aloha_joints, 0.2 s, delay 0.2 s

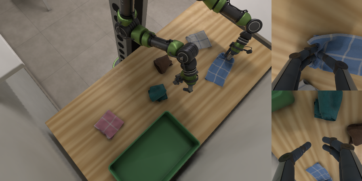R joints -1 -10 119 -15 -72 -157, 453 -242 905, 0 0 -100, -93 38 0, 29, tips 0 -24 145, 12 23 146, -12 22 146. L joints 1 16 70 40 -82 94, 573 164 797, 0 0 -100, 16 -99 0, 0, tips 0 10 145, 12 -6 147, -12 -6 147. Torso joints 688. Base. Camera 454 -661 1750, -20 26 -94, 78 63 1
[0.024, 0.286, 1.222, 0.694, -1.438, 1.635, 0.00, 0.000, 0.010, 0.145, 0.012, -0.006, 0.147, -0.012, -0.006, 0.147, -0.015, -0.180, 2.080, -0.266, -1.252, -2.741, 0.23, 0.000, -0.024, 0.145, 0.012, 0.023, 0.146, -0.012, 0.022, 0.146, 0.688, 0.000, 0.000, 0.000]

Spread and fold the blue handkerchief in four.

[-0.004, 0.278, 1.293, 0.644, -1.481, 1.696, 0.00, 0.000, -0.016, 0.130, 0.012, 0.015, 0.136, -0.012, 0.015, 0.135, -0.015, -0.181, 2.082, -0.266, -1.252, -2.741, 0.23, 0.000, -0.024, 0.145, 0.012, 0.023, 0.146, -0.012, 0.023, 0.146, 0.688, 0.000, 0.000, 0.000]
